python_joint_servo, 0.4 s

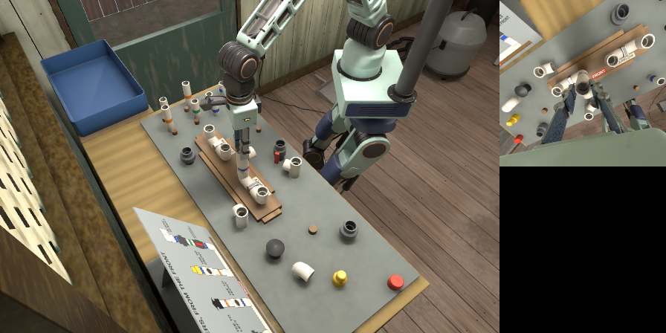R joints -42 31 2 92 -1 58 24, 411 363 187, 0 1 -100, 36 -93 0, 33. Torso joints 416. Base. Camera 362 1001 926, 3 -61 -79, -100 -3 -1
arm.servo_j([-0.731, 0.535, 0.040, 1.598, -0.023, 1.005, 0.414])
arm.gripper.move(0.033)
torso.move(0.416)
base.move(0.000, 0.000, 0.000)

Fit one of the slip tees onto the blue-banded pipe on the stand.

arm.servo_j([-0.730, 0.532, 0.041, 1.599, -0.022, 1.015, 0.414])
arm.gripper.move(0.058)
